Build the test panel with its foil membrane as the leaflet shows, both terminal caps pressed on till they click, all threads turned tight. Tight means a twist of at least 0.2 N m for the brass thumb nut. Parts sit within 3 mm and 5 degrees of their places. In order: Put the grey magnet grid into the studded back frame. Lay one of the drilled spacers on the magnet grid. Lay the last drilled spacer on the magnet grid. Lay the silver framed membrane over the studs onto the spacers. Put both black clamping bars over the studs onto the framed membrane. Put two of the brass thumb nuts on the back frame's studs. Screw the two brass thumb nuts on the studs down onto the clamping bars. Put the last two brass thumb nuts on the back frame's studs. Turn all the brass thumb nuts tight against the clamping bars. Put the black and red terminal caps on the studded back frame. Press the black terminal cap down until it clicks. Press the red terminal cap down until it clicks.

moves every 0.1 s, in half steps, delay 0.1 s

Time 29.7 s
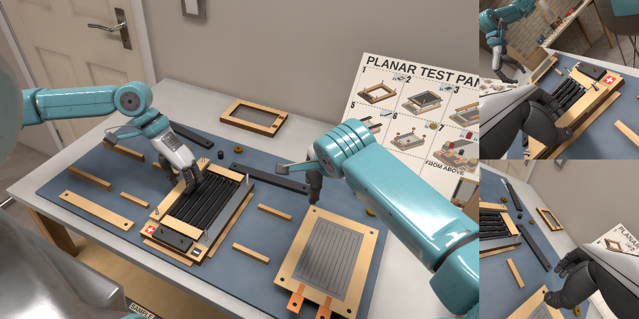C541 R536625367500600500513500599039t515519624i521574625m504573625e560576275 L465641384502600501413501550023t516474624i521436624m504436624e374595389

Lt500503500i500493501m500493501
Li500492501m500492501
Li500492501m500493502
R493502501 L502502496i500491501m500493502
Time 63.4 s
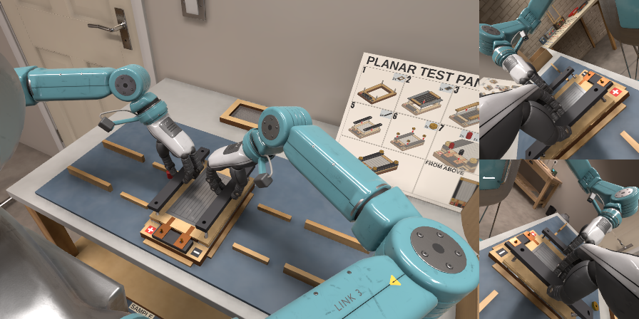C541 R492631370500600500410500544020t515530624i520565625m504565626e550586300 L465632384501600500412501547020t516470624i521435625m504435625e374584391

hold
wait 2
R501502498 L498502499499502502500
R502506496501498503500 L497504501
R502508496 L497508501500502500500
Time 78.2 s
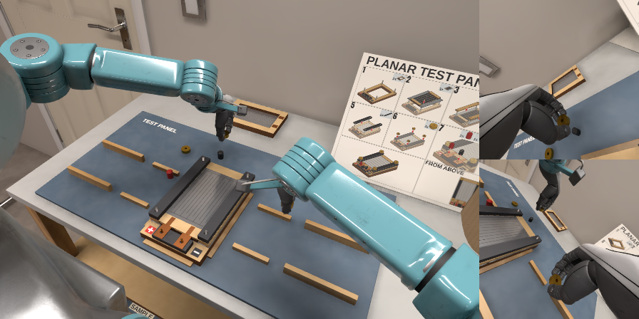C541 R519627359500600500518499598017t516532623i524563625m507565625e560581274 L487627416500600500487500401017t515468624i523436625m506438624e410568384

R377500471500492500500 L477500479500430500500e540504479
R381502471500492500500 L479500478500430500500e542508475
R388504472499492502500 L479500478500430500500e542518475
R408508476499494502500 L479500478500432500500e537526477
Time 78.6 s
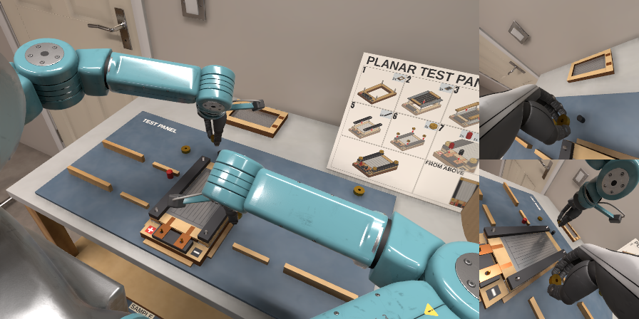C541 R491627352500600500511500599017t516532623i524563625m507565625e554582293 L482627411500600500543500410017t515468624i523436625m506438624e421569378

R435518484 L477502477499432502500
R464522493499498502500 L479502479499434502500t502486496i499508498m500506498
R486520496 L480502480500438500500t502488497i499507498m500505499
R498516499500498500500 L483510484500448500500t502486496i499508498m500506498
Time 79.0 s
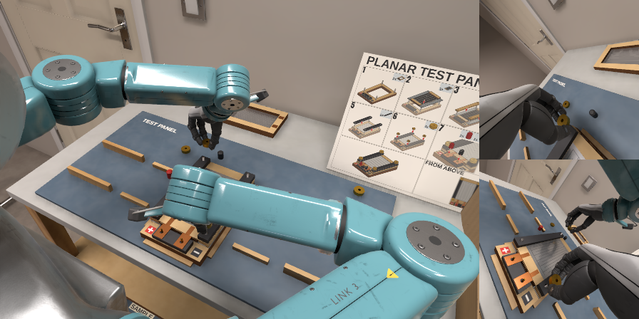C541 R482631349500600500510500600017t516532623i524563625m507565625e549585300 L478627406500600500579500439017t515468624i523436625m506437625e428574373

L488518488500464500500t501488497i499507498m500505498
L494522493500480500500t501489497
R500500500t502515495i499493498m499491496 L496520498
L500514500
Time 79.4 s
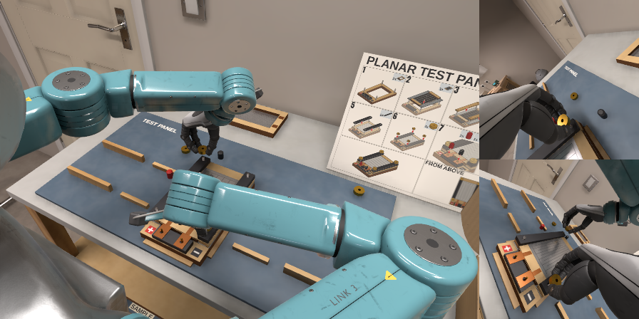C541 R482632350500600500509500600017t516532623i524563625m507565625e549586300 L476631405500600500589500454017t515469624i523436625m506438625e430577371

L500508500
hold
hold
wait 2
L500504500
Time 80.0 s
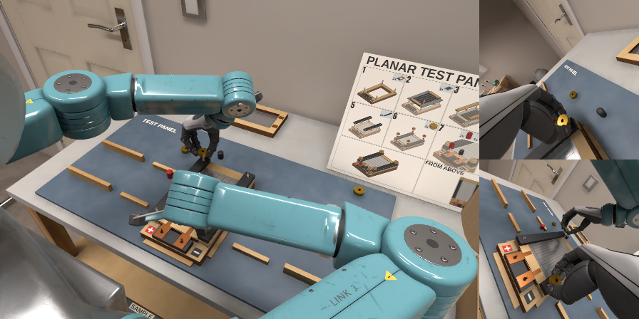C541 R482633349500600500509500600017t516532623i524563625m506564624e549586300 L476632405500600500589500454017t515469624i523436625m506438625e430578371

R500500500500494500500 L499506497
R502500501500462500500e519486467 L499510497
R503500499500428500500 L501510498
R503500499500408500500 L501510498
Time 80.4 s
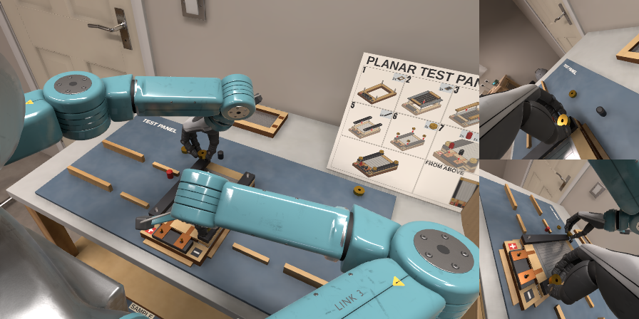C541 R482633350500600500491500600017t516532623i524563625m506564624e551585297 L476634404500600500589500454017t515469624i523436625m506438625e430579371

R501502498500404500500 L500510500500504500500
R501500503500406500500 L499506502500518500500
R501498503501408503500 L500504500500538500500t501487496i499508498m500505498
R501498503501408503500 L499504502500566500500t501485495m500506498e446480544
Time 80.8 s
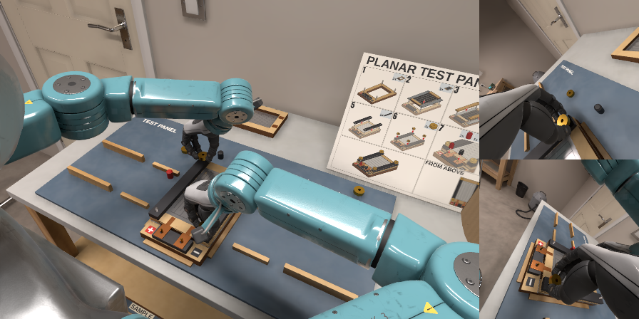C541 R482633349501600499431501573017t516532623i524563625m506564624e556581288 L476635404500600500585500447017t515469624i523436625m506438625e429579372

R501498503502408501500 L499502502500590500500t502483494i499509497m500507497
R499500502500408500500 L497502501499606502500
R499500502500406500500 L497502503497612501500e408474549
R497500501500404500500 L498502504498614499500
